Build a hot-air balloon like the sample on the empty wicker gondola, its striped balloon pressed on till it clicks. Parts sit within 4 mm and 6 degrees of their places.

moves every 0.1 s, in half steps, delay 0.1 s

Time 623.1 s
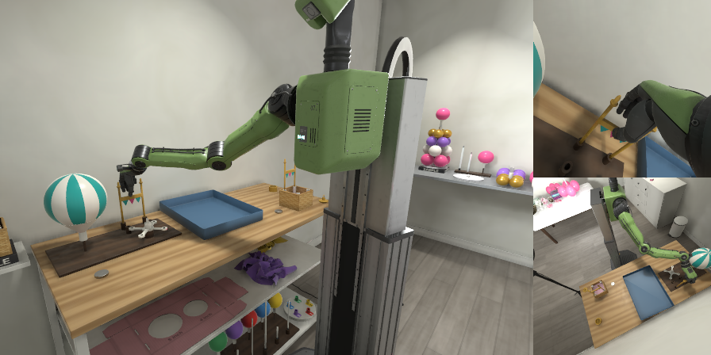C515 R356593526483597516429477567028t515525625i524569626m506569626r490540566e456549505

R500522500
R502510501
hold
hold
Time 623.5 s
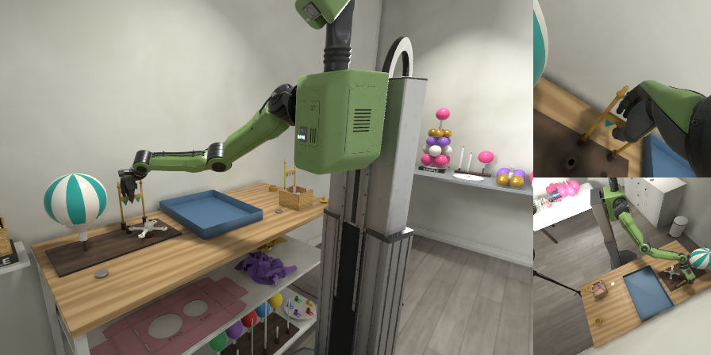C515 R356596526483597515429478567028t515525625i524569626m506569626r490540566e456549505

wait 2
Rt500505500i500495500m500495500
Rt500506500i500494500m500494500
Rt500506500i500494500m500494500
Rt500505500i500494500m500494500
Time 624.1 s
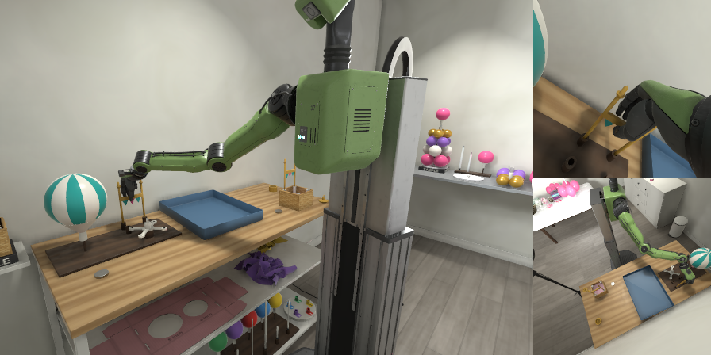C515 R356596527483597515429478567018t515531625i524563626m506563626r490540566e456549505

Rt500505500i500494500m500494500
Rt500505500i500494500m500494500
Rt500505499i500493499m500494499
Rt500505499i500493499m500494499
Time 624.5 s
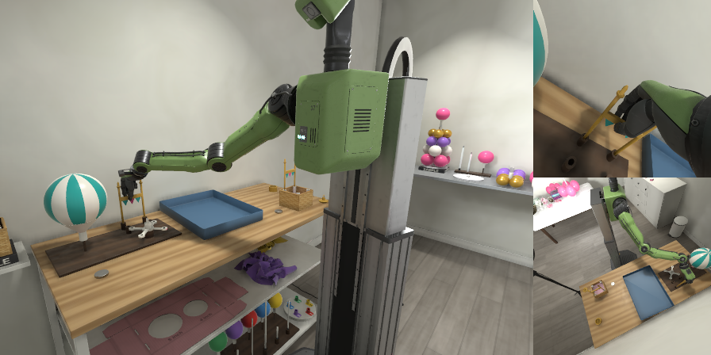C515 R356596527483597515429478567006t515535625i524556626m506557626r490540566e456549505

Rt500502499i499498499m500498499
Rt500509497i499497498m500497498r500500499
Rt501516494i498494497m500494496r500500497
Rt502519493i498492497m499492496
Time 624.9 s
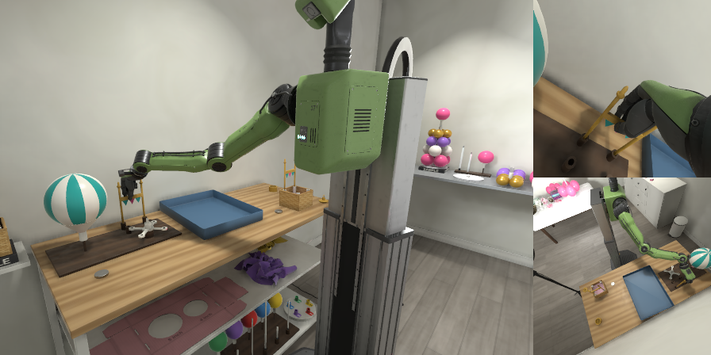C515 R356596527483597515429478567004t515536624i524555625m506555625r490540564e456549505

R499498497m499492496r500500497
R499484497t502517494i498491497r500500497
R499470497502502501500
R499456494503502499500r500501497
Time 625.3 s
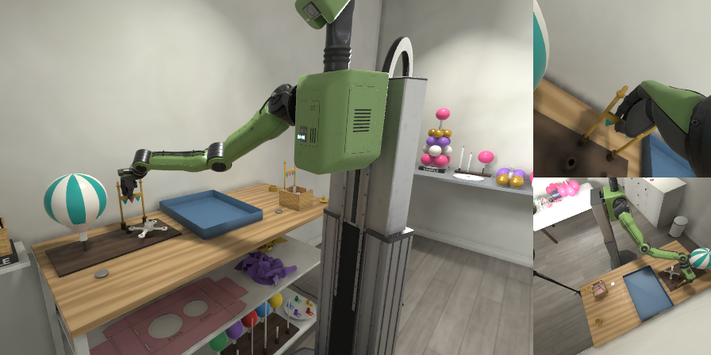C515 R356593526483597515429477567003t515537624i524555625m506555625r490540561e456549505

R503450488504502498500
R511446469505500496500r500501497
R523450450505496492500
R533454431507494490500
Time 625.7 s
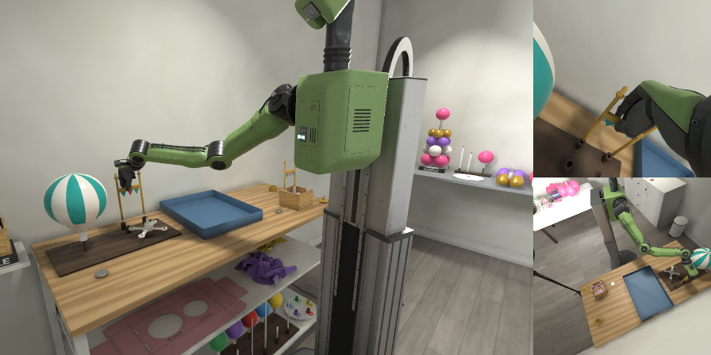C515 R358583521486597519428477566003t515537624i524555625m506555625r490541557e456548506

R541458415505490489500r500501499
R547462406504486491500
R546464404503482492500
R543468404502480494500
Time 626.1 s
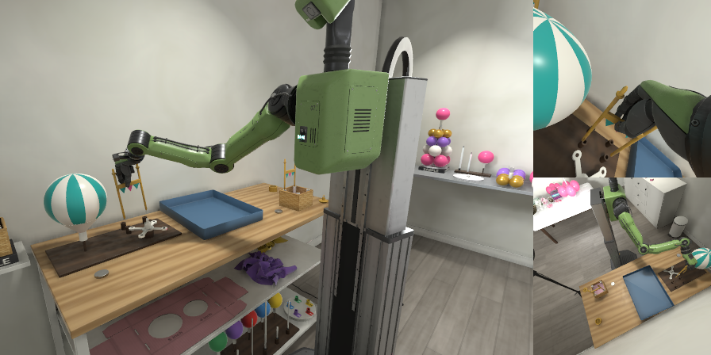C515 R367574503490597521421479558003t515537624i524555625m506555625r490542556e459552505

R539474399498476496500
R536478397497474498500
R536482394496472499500
R536484394494470501500
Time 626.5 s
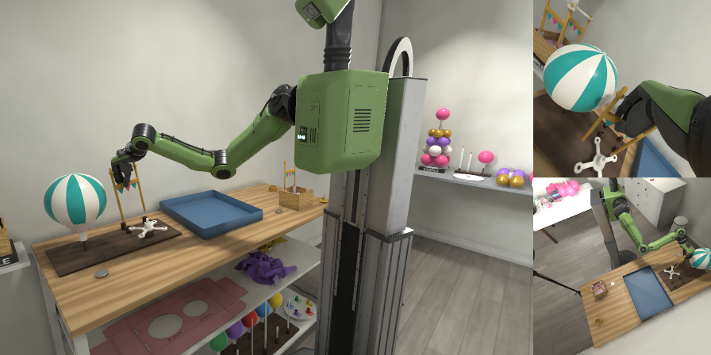C515 R375569482488598517412481544003t515537624i524555625m506555625r490542556e460557500

R536488394494468501500
R537490395494466501500
R539490396494466501500
R541490398494466501500
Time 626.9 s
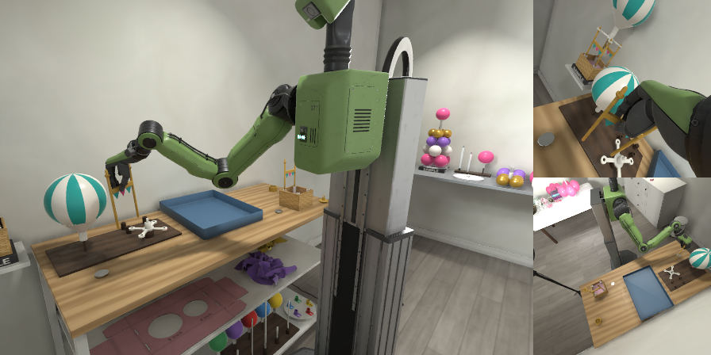C515 R382567461483598510404481522003t515537624i524555625m506555625r490542556e462563491

R542490396493464503500
R543492397493464503500
R543492401493464503500
R541492412496468502500
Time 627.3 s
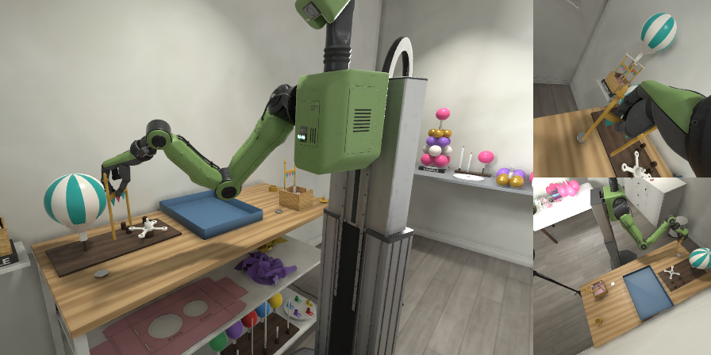C515 R391565440479598502402479499003t515537624i524555625m506555625r490542556e466570479

R536492423496472502500
R528494442496480502500
R520496458497486501500
R510498478
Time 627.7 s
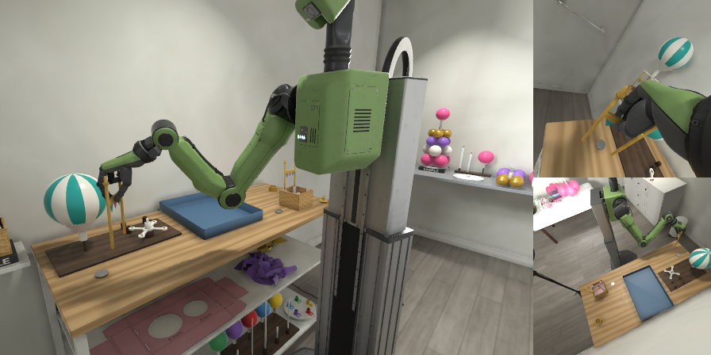C515 R396564428478597496404478484003t515537624i524555625m506555625r490542556e470573469

R504500491498498499500
hold
hold
hold
B495500498
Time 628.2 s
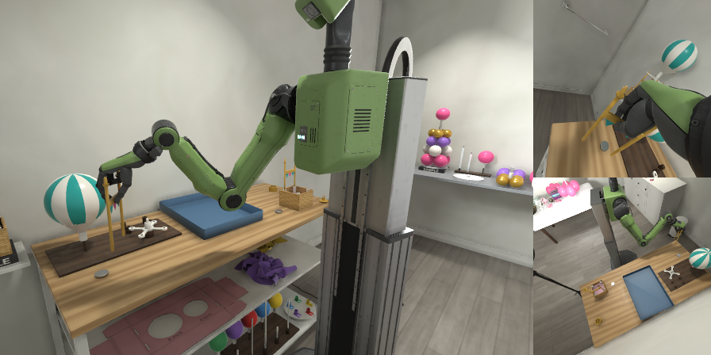C515 R397564427478598496404478483003t515537624i524555625m506555625r490542556e470573468

B487500494
B477500489
R507496504499500502500 B468500485
B459501481
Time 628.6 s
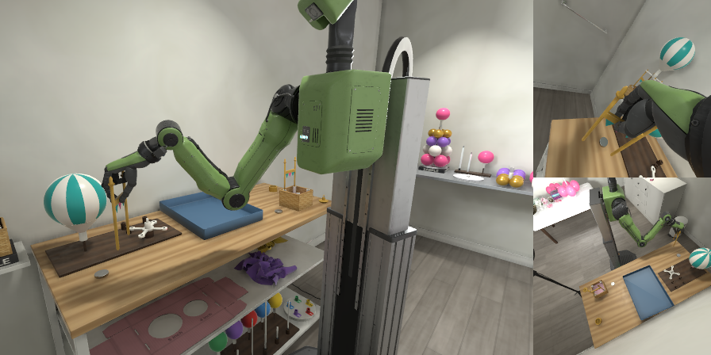C515 R402564433479598496404478485003t515537624i524555625m506555625r490542556e478573475

B452501477
B445501474
R502498501 B438502472
B434502468
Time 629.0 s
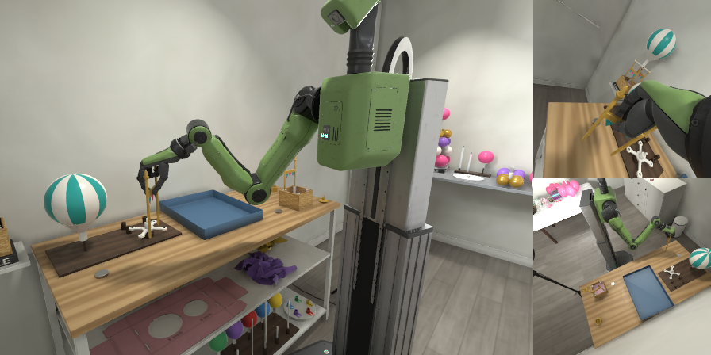C515 R420564453478598497403478492003t515537624i524555625m506555625r490542556e500573491

R503496502 B430502467
B428502467
B426502465
B427502465
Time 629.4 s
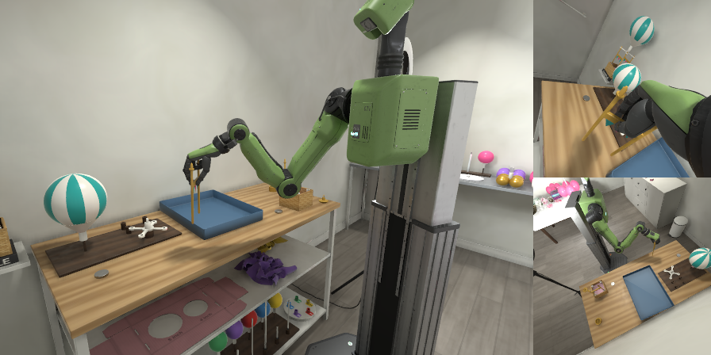C515 R447564479478597500403478501003t515537624i524555625m506555625r490542556e531573509

B429502466
R500500500m500493497r500501499 B431502467
B435502469
B441502472
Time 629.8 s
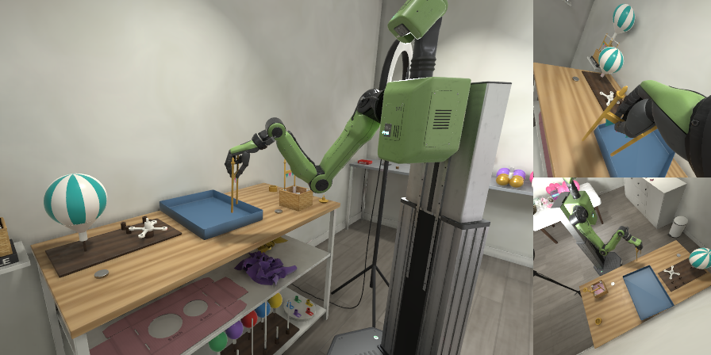C515 R478564503478597502403478511003t515537624i524555625m506555625r490543556e563573524

B447502475
B455501480
B462501484
R497500498 B472501487
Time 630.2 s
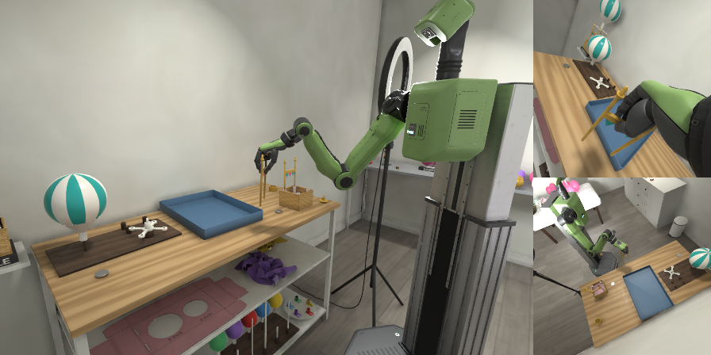C515 R501563518478597503404477517003t515537624i524555625m506555625r490543556e586573533

B481501491
R497502498 B491501496
B497501495
B500501484
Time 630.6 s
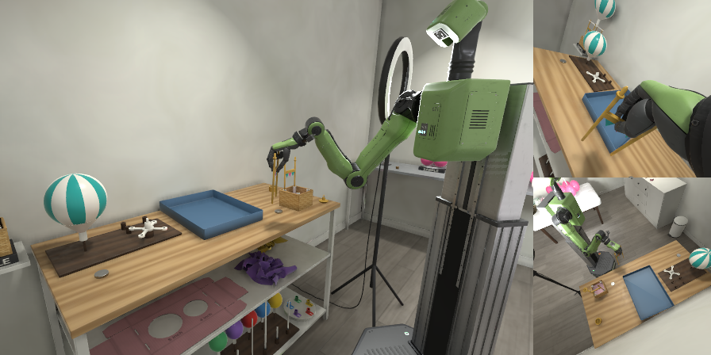C515 R509563522478597504405477519003t515537624i524555625m506555625r490543556e592573535

B501501469
R502498504 B500501454
R504498505 B500501443
B500501434
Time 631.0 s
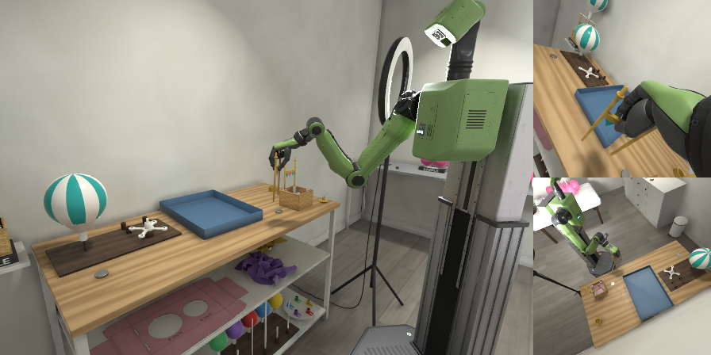C515 R513564536478597506407478528003t515537624i524555625m506555625r490543556e599573542

R502500501500500500500 B500501427
R500500500 B500501422
B500501421
B501501422
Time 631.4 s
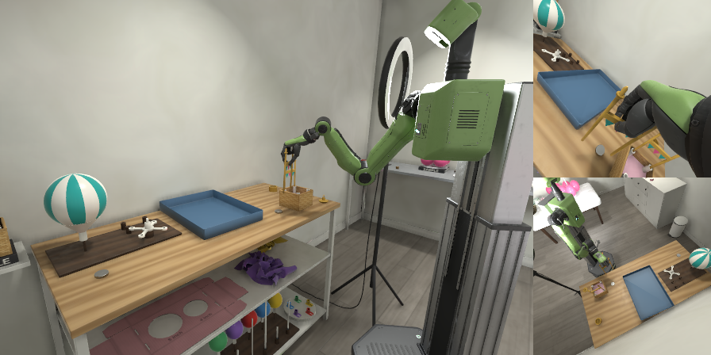C515 R529564566480597510415478547003t515537624i524555625m506555625r490543556e615573554

B501501425
B501501432
B500501441
B500501453
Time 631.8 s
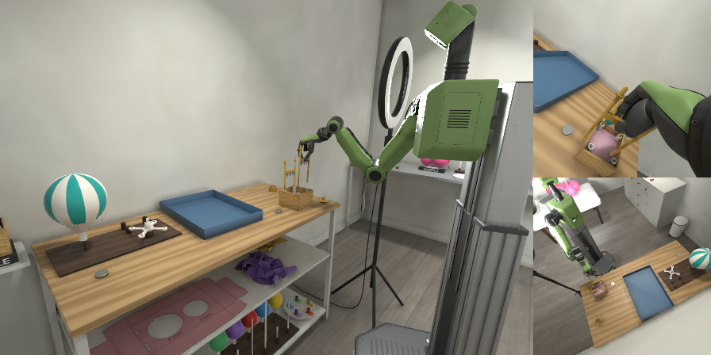C515 R550564591483597514426478564003t515537624i524555625m506555625r490543556e630573561

B500501466
R498498499 B501501480
R497500498
R497500498
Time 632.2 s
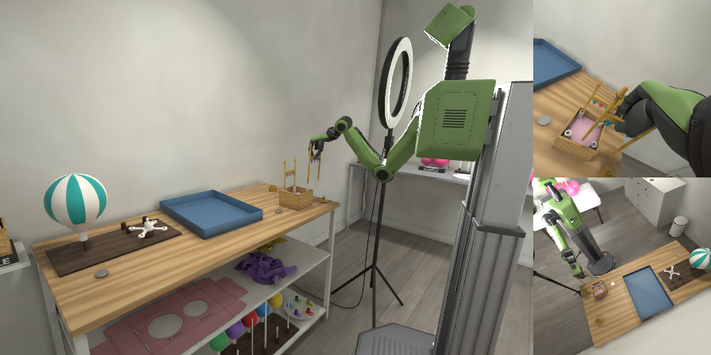C515 R561563600484597516432478570003t515537624i524555625m506555625r490543556e636573563

R498500499
hold
hold
hold
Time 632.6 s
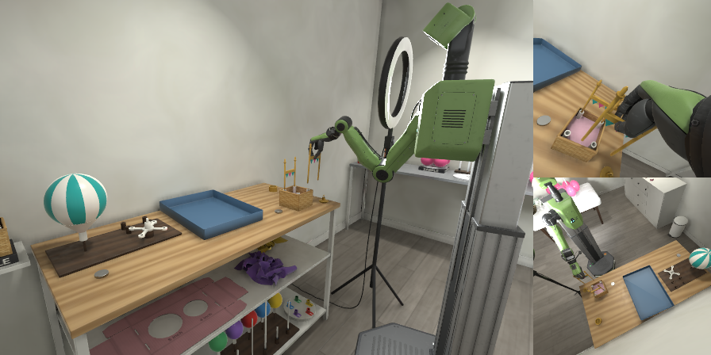C515 R560564599484597515432478570003t515537624i524555625m506555625r490543556e636573563

B500500500
B503500507
B508500520
B511500529
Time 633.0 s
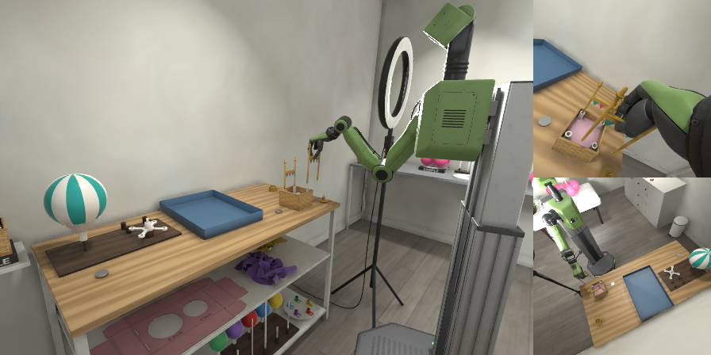C515 R556563597483597515430477568003t515537624i524555625m506555625r490543556e632573562

B510500522
hold
hold
hold
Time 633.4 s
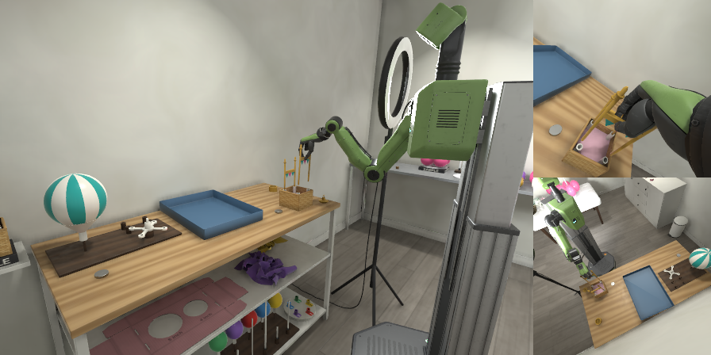C515 R548564595483598514428478566003t515537624i524555625m506555625r490543556e627573563

hold
hold
hold
hold
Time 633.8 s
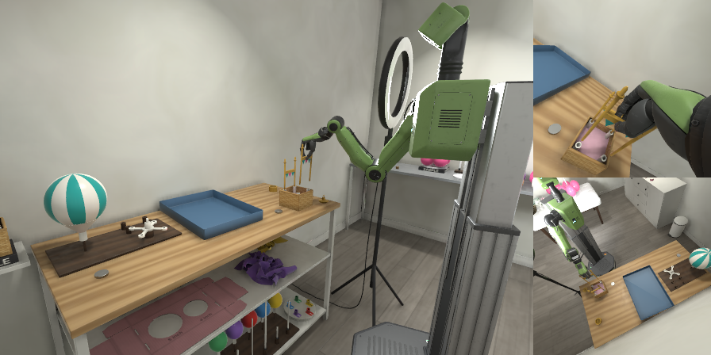C515 R548564594483598514428478565003t515537624i524555625m506555625r490543556e627573562

hold
hold
hold
R496520507498502496500
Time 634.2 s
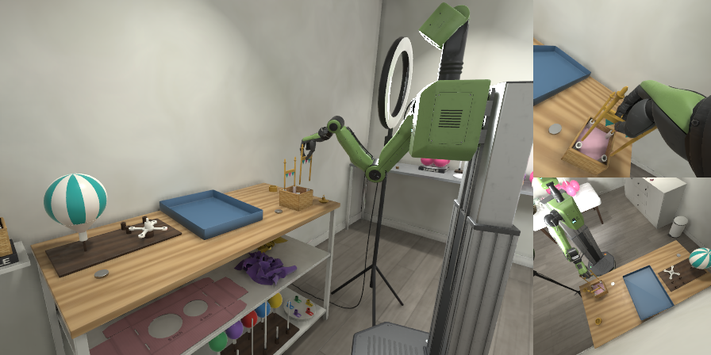C515 R549564594483597514428478565003t515537624i524555625m506555625r490543556e627573562

R495538516496504495500
R495546516
R497538512499500497500
R498522506
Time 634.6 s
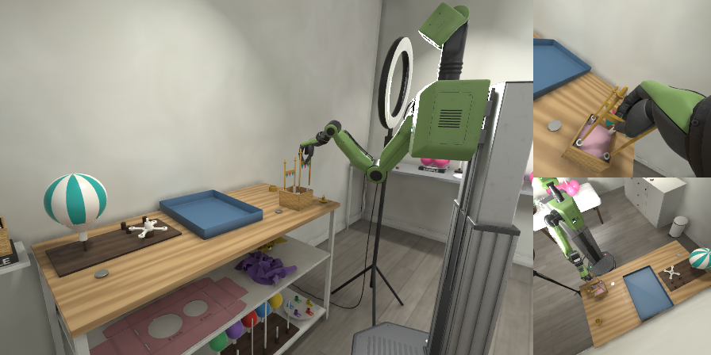C515 R548572597486598513428481567003t515537624i524555625m506555625r490543556e629574562

R499508502
hold
hold
R498508499
R498516499499500502500
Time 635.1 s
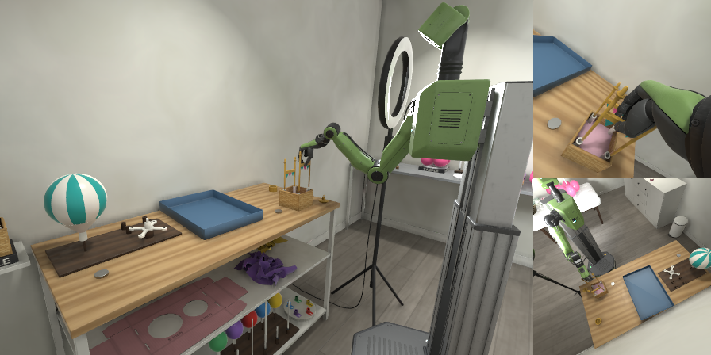C515 R547573597486598513428481566003t515537624i524555625m506555625r490543556e629575562

R498520499
R500520500
R500520500
R500524500500498500500
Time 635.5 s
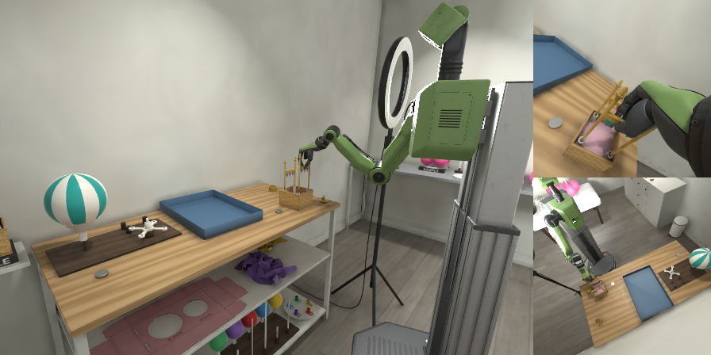C515 R547577597485598512428481567003t515537624i524555625m506555625r490543556e632576561

R500528500
R500532500t503517494
R502530501
R502528501
